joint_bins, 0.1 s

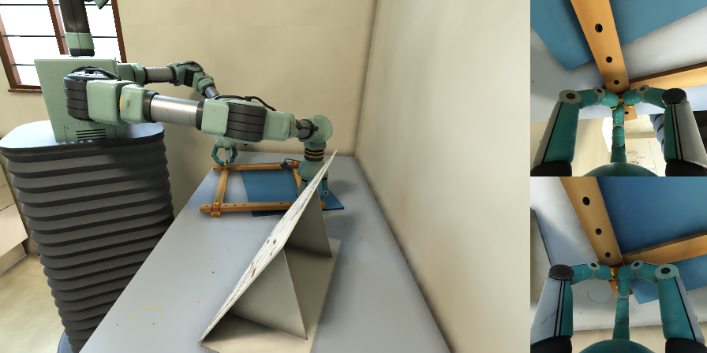R joints 83 35 -99 61 -116 91 158, 613 -315 38, 0 -1 -100, 93 36 -1, 7, tips 0 -17 132, 10 1 131, 1 7 129. L joints 92 26 -115 105 -117 79 -39, 460 111 29, -1 2 -100, -11 -99 -2, 10, tips 0 15 131, 8 -5 130, -12 -7 132. Torso joints 381. Base. Camera 131 -1026 500, 38 83 -41, 91 -40 1

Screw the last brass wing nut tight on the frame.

127 129 129 131 126 126 137 0 128 128 128 129 129 130 128 128 128 128 128 128 128 128 128 128 0 128 128 128 128 128 128 128 128 128 128 128 128 128
